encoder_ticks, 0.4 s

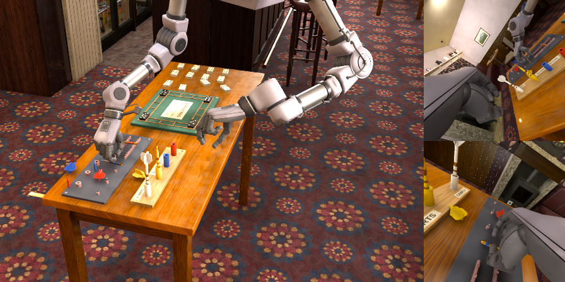R joints -1 7 69 -142 40 141, 436 -158 22, -6 12 -99, 94 35 -2, 6, tips 15 31 109, 22 62 110, 5 44 74, -11 40 66, -27 38 60. L joints -28 30 112 -111 34 107, 349 201 212, 42 -6 -90, -54 78 -31, 21, tips 15 -29 125, 22 -65 125, 5 -65 126, -11 -40 66, -27 -37 59. Torso joints 657. Base. Camera 1217 1006 940, -63 -58 -52, -69 73 2
2039,2131,2830,437,2507,3651,6,15,31,109,22,62,110,5,44,74,-11,40,66,-27,38,60,1725,2386,3323,788,2439,3260,21,15,-29,125,22,-65,125,5,-65,126,-11,-40,66,-27,-37,59,657,0,0,2048

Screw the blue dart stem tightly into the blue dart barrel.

2045,2128,2806,448,2493,3633,6,16,31,109,22,62,110,5,44,74,-11,40,66,-27,38,59,1726,2384,3321,789,2440,3257,21,15,-29,125,22,-65,125,5,-65,126,-11,-40,66,-27,-37,59,657,0,0,2048
